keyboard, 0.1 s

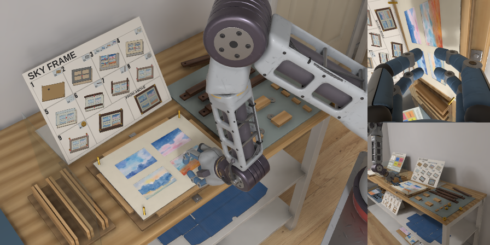R 33 1013 827, -45 66 59, 32 74 -59, 18, tips 19 -17 147, 18 17 147, -18 17 146, -18 -17 146. Base. Camera 1919, 0 72 70, 100 0 0

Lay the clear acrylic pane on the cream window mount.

> a5 r10 w9 k4 e2 l1 x1
